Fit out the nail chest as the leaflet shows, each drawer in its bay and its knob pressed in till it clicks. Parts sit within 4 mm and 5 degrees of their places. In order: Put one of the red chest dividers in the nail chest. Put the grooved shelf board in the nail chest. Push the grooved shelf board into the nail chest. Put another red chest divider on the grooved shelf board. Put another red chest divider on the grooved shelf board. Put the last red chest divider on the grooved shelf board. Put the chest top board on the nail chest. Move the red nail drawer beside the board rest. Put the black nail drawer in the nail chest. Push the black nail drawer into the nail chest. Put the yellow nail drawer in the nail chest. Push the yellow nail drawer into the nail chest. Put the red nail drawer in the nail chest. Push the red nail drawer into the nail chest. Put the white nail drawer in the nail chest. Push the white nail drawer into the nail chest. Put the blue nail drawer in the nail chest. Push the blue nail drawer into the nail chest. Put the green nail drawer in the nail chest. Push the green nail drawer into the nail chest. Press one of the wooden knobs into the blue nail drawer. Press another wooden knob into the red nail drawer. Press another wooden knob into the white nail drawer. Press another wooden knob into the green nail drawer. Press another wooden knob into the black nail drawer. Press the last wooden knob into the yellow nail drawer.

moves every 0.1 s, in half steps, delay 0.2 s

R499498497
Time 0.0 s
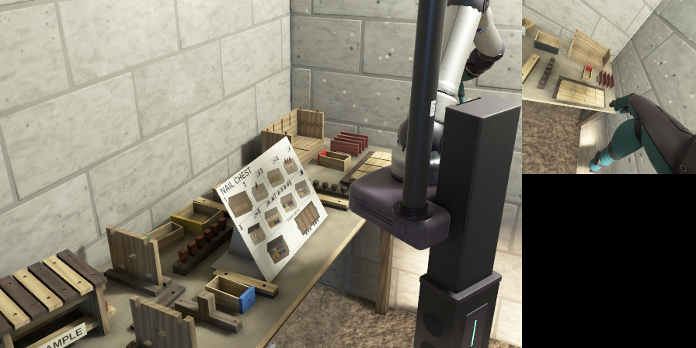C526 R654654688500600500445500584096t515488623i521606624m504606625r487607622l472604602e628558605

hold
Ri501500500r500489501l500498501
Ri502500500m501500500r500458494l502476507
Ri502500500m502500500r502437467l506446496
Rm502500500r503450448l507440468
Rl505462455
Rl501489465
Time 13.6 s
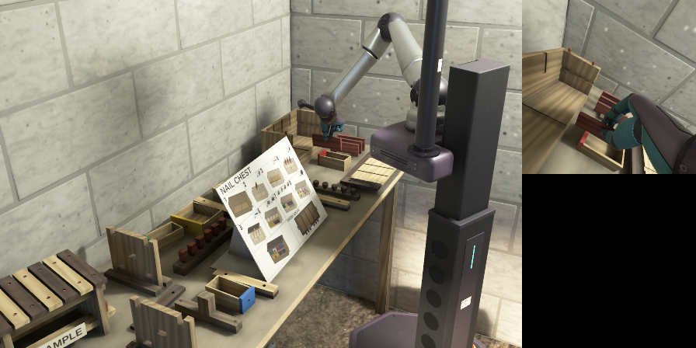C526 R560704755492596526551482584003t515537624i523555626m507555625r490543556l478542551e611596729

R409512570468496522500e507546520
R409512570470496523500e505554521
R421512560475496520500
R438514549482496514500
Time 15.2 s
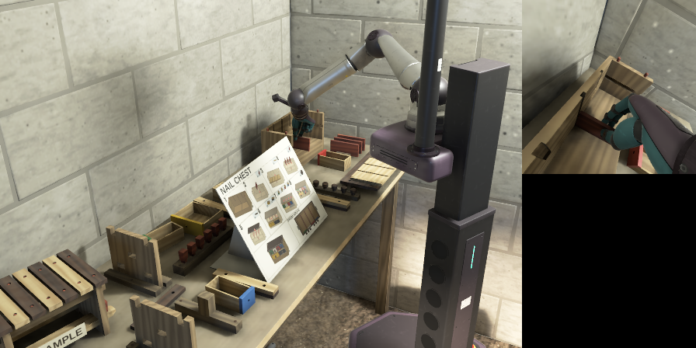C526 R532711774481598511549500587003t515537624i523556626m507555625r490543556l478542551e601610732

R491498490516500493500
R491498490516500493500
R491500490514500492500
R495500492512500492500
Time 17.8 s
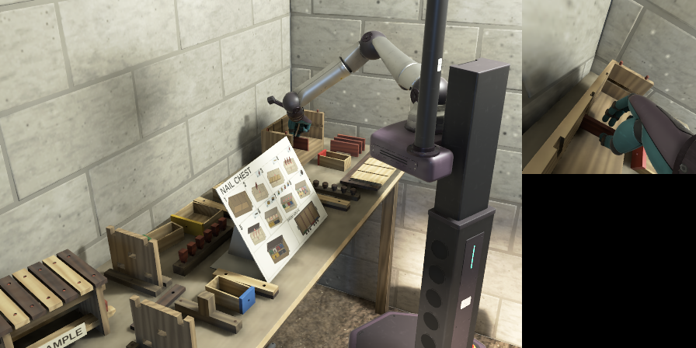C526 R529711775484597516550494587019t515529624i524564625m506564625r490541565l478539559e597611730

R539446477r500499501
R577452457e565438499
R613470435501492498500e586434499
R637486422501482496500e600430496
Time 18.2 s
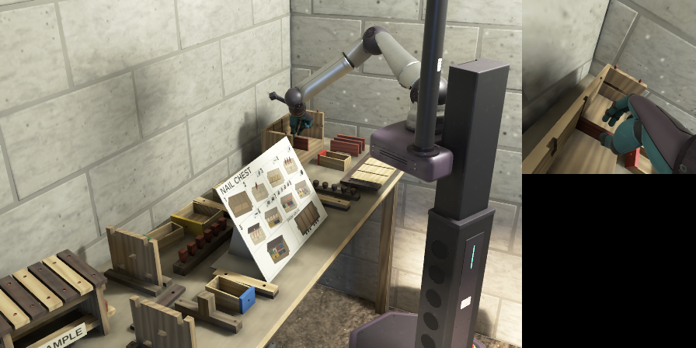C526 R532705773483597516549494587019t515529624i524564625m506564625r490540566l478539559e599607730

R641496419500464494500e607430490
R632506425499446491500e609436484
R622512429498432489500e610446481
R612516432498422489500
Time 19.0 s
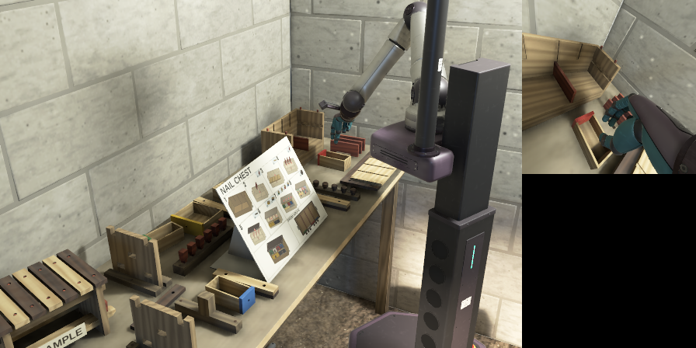C526 R570705751486599508496492600019t515529624i524564625m506564625r490540566l478539559e632587726

R606518432505418491500
R606518432507418492500
R601516434507420492500
R595516438507424492500
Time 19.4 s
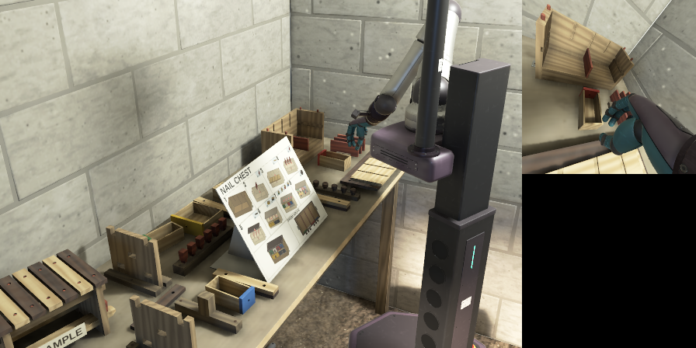C526 R587709740490599504452492588019t515529624i524564625m506564625r490540566l478539559e653585720

R582514448507434492500
R570512458505446493500
R549508472504462495500
hold
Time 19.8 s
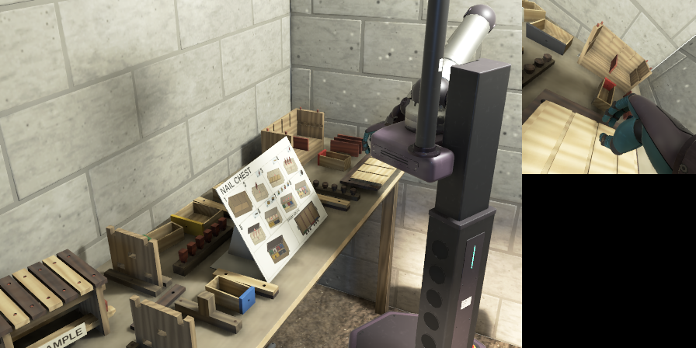C526 R602711730492600504421492561019t515529624i524564625m506564625r490540566l478539559e676588707

hold
hold
hold
hold
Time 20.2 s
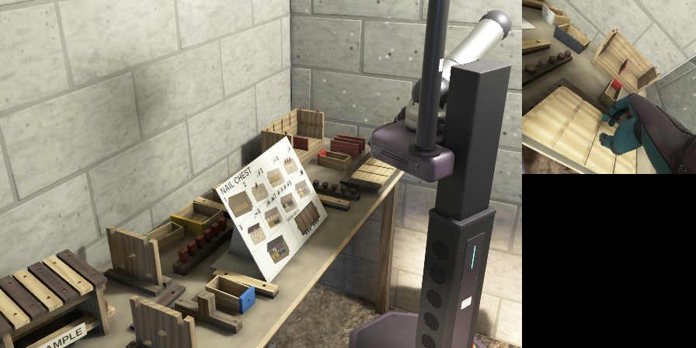C526 R607712728494600504414492550019t515529624i524564625m506564625r490540566l478539559e686592700

hold
hold
R497500497
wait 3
R498498499
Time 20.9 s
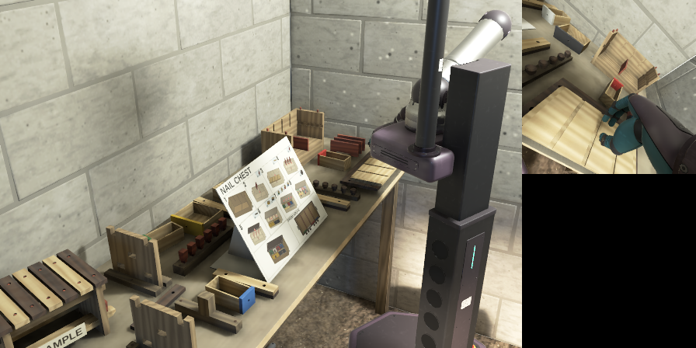C526 R607712728493600504414492551019t515529624i524564625m506564625r490540566l478539559e686592700

Rt500493502i500510501m500505501r500500501
Rt498472501i500529499m500517501r500500512l501499506
Rt499453494i500553489m500540496r497523541l499506528
Rt501450486i498548485m499553487r494565545l495540544
Rt499462482i497535483m498544484r495588521l488576524
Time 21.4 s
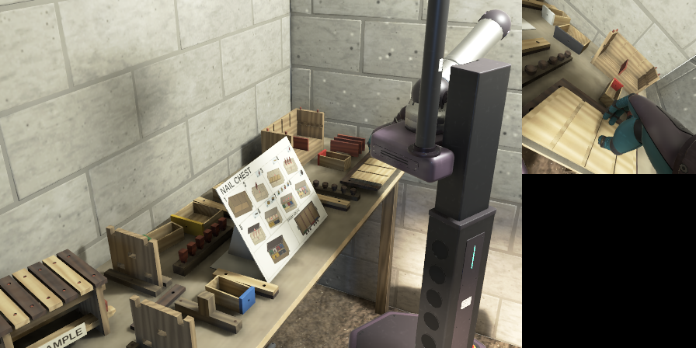C526 R607712728493600504414492551038t514520626i524576626m506570626r490539569l479539561e686592700

Rt500479485r500566497l492574497
Rt501491492m499512492r503530489l495543483
Rr503509495l501516486
R501504498t501503503i500495504m500496504r501497503l503500501
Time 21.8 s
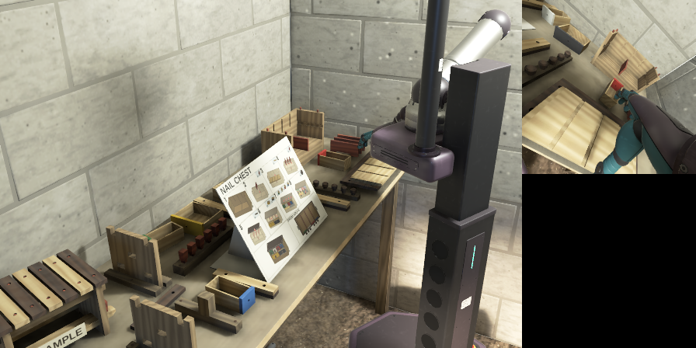C526 R607712728493600504414492551096t514466610i522628609m504625612r485622610l469608598e686592700

R500524496t500504504m500496504r500496504
R500546496t500505504i500495504m500495504r500495504l502498503
R500560496t500505504i500496504m500495504r500495504l501499501
R499562497i500496503m500496503e510562530
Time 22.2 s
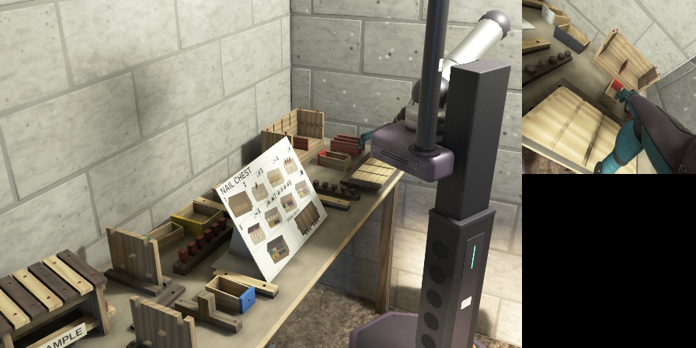C526 R607713728494600504414492551096t515466609i521625611m504626612r488626608l471619590e686593701

R500556496t500503502r500498502e508560524
R499548497500500500500t500500499e505552519
R501534498t500503502i500496502m500498501e501532515
Rt500501500i500501499m499500500e499518508
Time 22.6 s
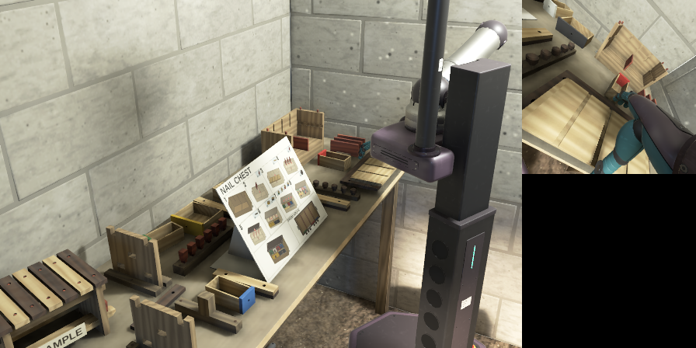C526 R606722727493600504414492551096t515472614i521621614m504621616r488622612l472617593e687602706

Rt500504503i500499501m500499501
Rt500499499i500498502m500496503r500495504l500495505
Rt500500501
Rt500501501i500496503m500495504r500494504l500495504
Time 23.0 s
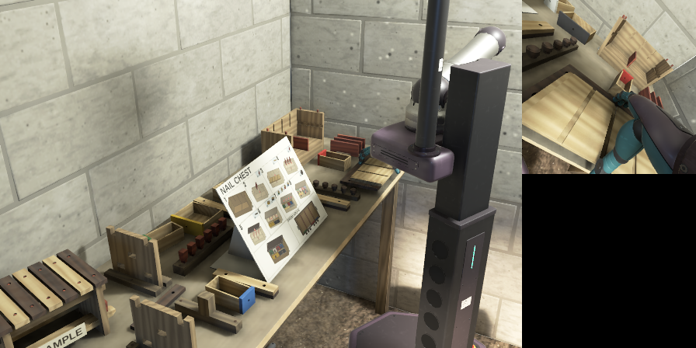C526 R607727727493600504414492551096t515473614i521620615m504621616r488622612l472617593e687606707

Rt500504502i500496503m500495503r500493504l500491506
Rt500505502i500496503m500495503r500494504l500492506
Rt500505502i500495503m500495503r500494503
Rt500504503i500494504m500501500r500500499l500496502
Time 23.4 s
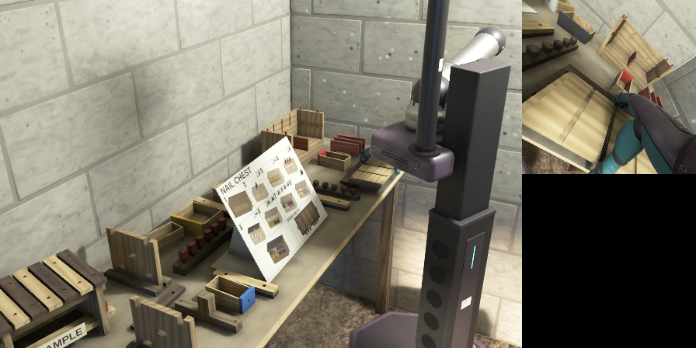C526 R607727727493600504414492551096t515475616i521615619m504615621r488615617l473607601e687606708

Rt500502502i500498501m500502499r500501499l500501500
Rt500505502i500496501m500497500r500499500l500504498
R499500497t500512503i500491502m500494501r500499501
Rt500518505i500489503m500493502r500498501
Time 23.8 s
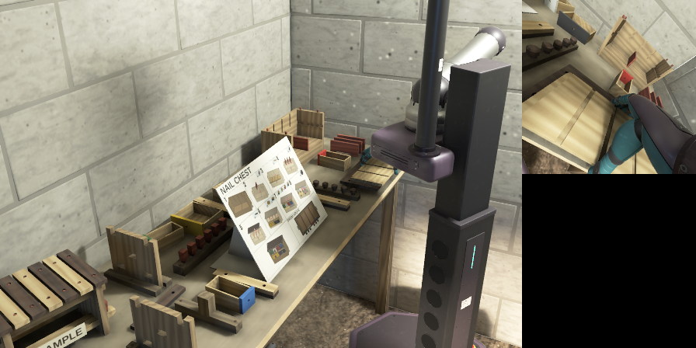C526 R607727727493600504414492550096t515479619i521613621m504614622r488612618l472601604e687606707

Ri500488503r500497501
Rt499514504m500493502r500495502
hold
hold
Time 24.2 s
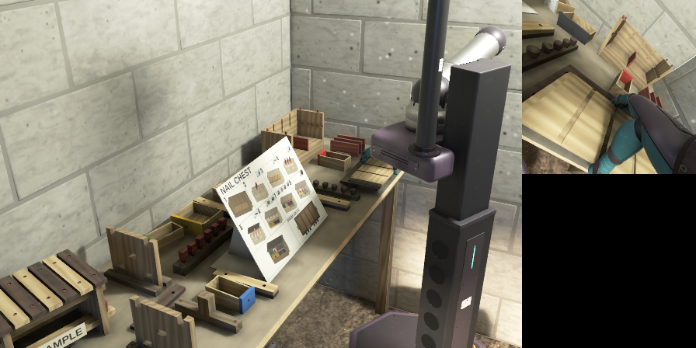C526 R607727727493600504414492551096t516482620i521613621m504612622r488613619l472605602e687606707

R501484498
R498466499
R492448503
R482438508
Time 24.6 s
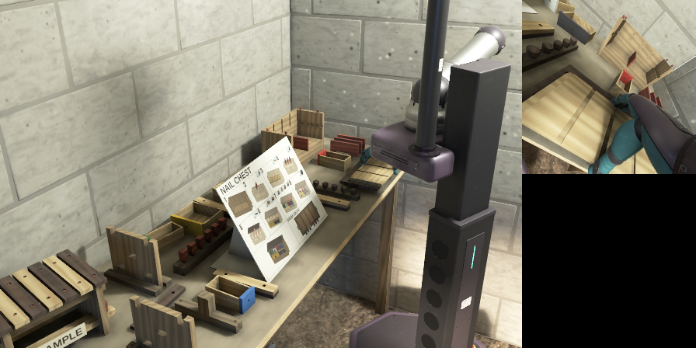C526 R607726727494600504414492550096t516482620i521612621m504612623r488612619l472605602e687606707

R466426517
R447422527
R423434543501500503500
R404454553504500506500t497514503r500495501
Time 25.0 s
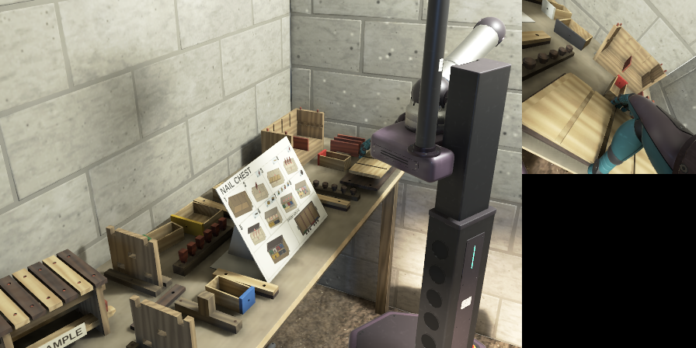C526 R604717729493600504414492551096t516482620i521612621m504612623r488611619l472605602e684597706

R391476561505500508500
R386488563505500508500
R385496565505500508500
R385498565505500508500t497513503i500488504m501492501r501496501
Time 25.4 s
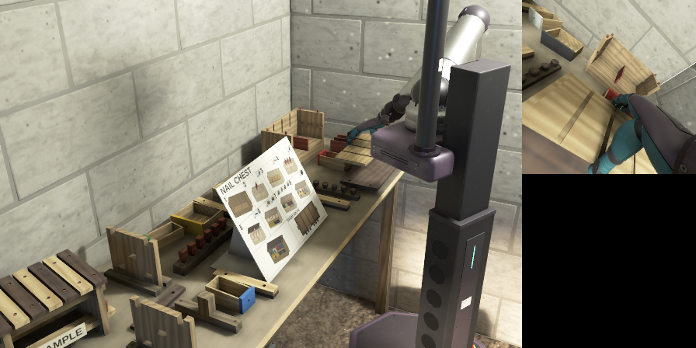C526 R591709737491599505414490550096t516482620i521612621m504612623r487611619l472605602e671589712

R388498562505500508500
R394498558505500508500
R408498548505500508500e439528536
R428498536e453526527
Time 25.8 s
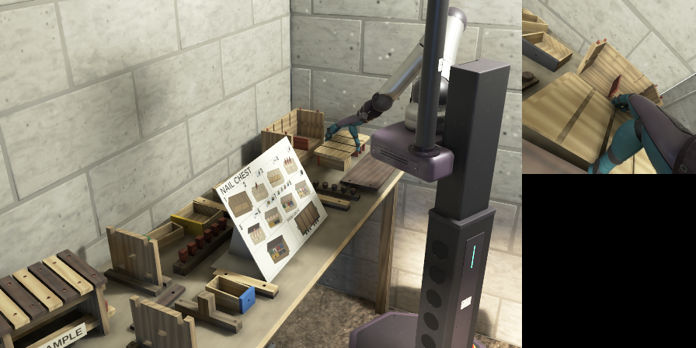C526 R572709748487599508415485550096t516482620i521612621m504612623r488611619l472605602e657592722

R456496524e473514515
R479496511t497512502i499487504
hold
R499496497502500501500
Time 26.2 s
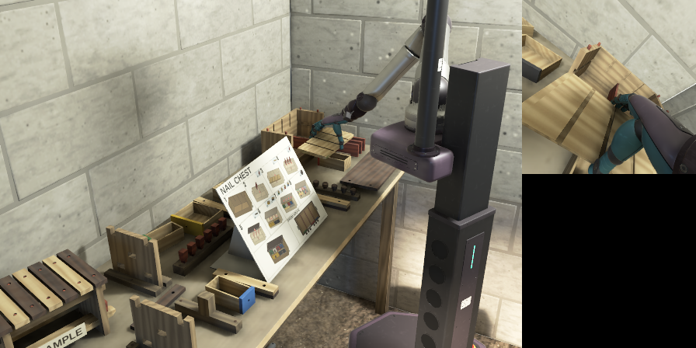C526 R559709755484598509415481550096t515482620i522612621m504612623r488611619l472605602e648596727

hold
hold
Rt498510502
R499496502502500501500
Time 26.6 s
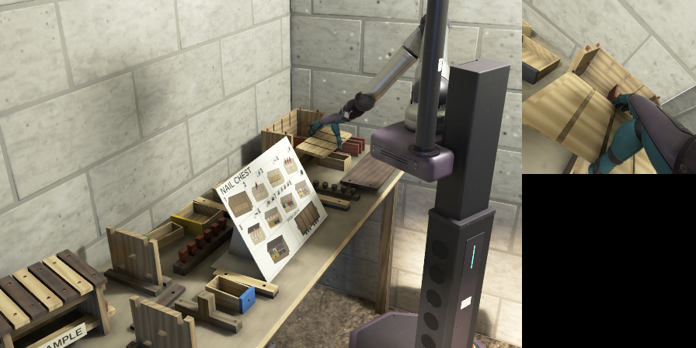C526 R558709756483598510415481550096t515483620i521612621m504612622r488612619l472605602e647596727

R493496508504500500500
R487496512
R485496511
R488496508503500499500
R492498503
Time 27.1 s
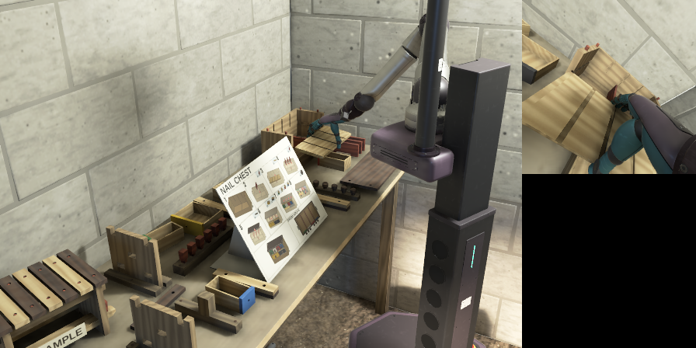C526 R557709757483598512415480549096t516483620i521612621m504612622r488612619l472605602e646596728

R496500500
R497502501
hold
R500502500
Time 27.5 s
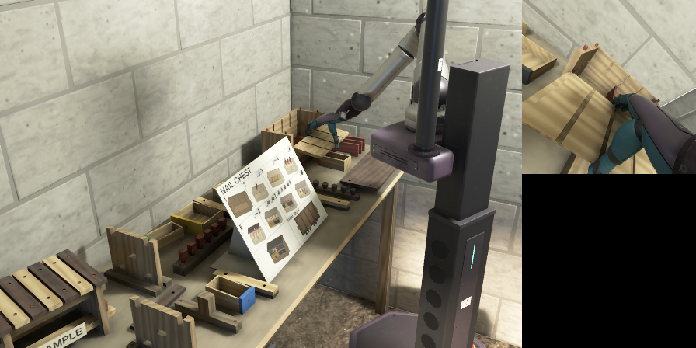C526 R555709758484598513415480549096t516483620i521612621m504612622r488612619l472605602e644596728

R498500499499500497500
R496496500496500494500
R490492505495500490500i500486504m499492502r500495502
R484490507494500487500
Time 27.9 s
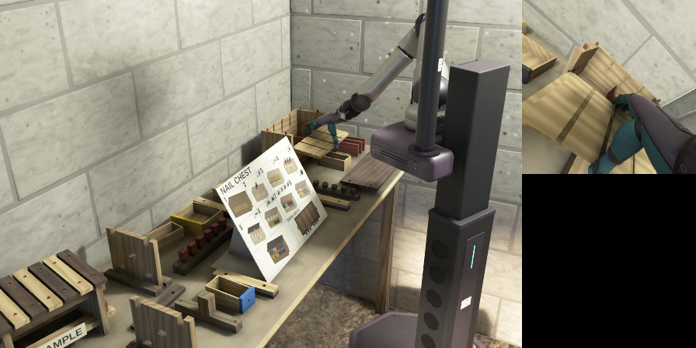C526 R555710758484598512415480549096t516483620i521612621m504612622r488611619l472605602e643596729

R484490507494500489500
R490492505
hold
hold
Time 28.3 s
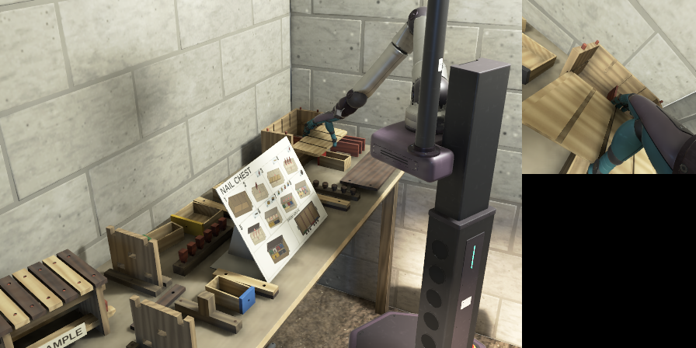C526 R553709759490599510414486550096t516482620i521612621m504612623r488611619l472605602e636591728

Rt497510502m501492501r500494502
hold
R498498499
R488498504497498497500
R476496512496498494500
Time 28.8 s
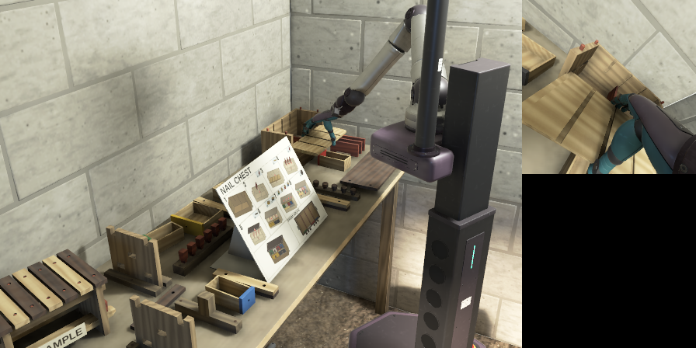C526 R553708760491599508414488550096t516482620i521612621m504612623r488611619l472605602e634590727

R466496517497498492500
R457496522
R455498523
R452498524
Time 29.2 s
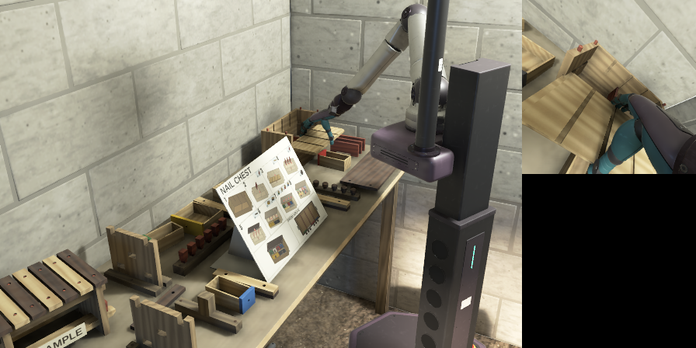C526 R550708761493600507414490549096t516482620i521612621m504611623r488611619l472605602e629589727

R454500525
R459500523t497508502i500490503m500494501r500496502
R471500514t499503500i500497501m500498500r500498501
R484500507t500499499i500501499m500501499r500501499l500501499
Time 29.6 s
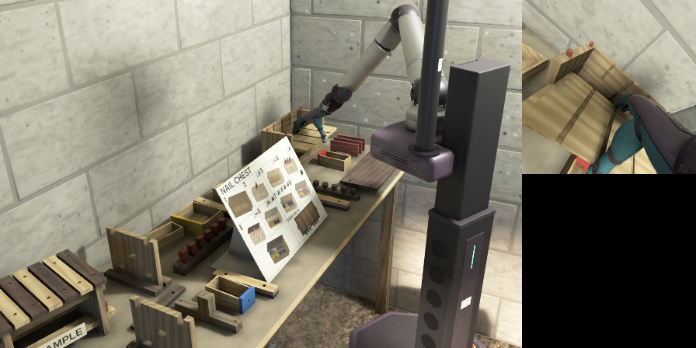C526 R543708765494600506413492549096t516482620i521611621m504611623r488611619l472605602e621589727

Rt501497498i500503498m500503498r500503498l500504497
Rt501496498i500505497m500505497r500504497l500506496
Rt501494497i500507496m500507496r500507495l499512491
Rt499496497i500504498m500505497
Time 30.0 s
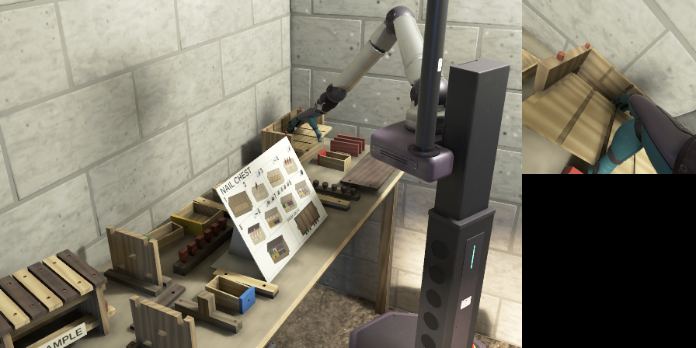C526 R539708767494600506413492549096t515479618i521613620m504613622r488612618l473604602e618591727

Rt498499498i500501499m500502498
Rt499500500
hold
hold
